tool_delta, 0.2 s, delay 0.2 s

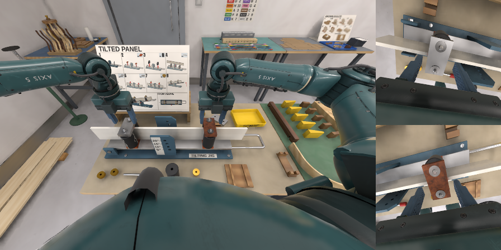R 91 356 336, 0 100 1, 100 0 0, 63. L -249 358 339, 0 100 1, 100 0 -1, 65. Base. Head -15 49. Camera 549, 0 75 66, 100 0 0

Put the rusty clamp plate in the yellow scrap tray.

R499498516500500500500 L500498515500500500500 B500500500
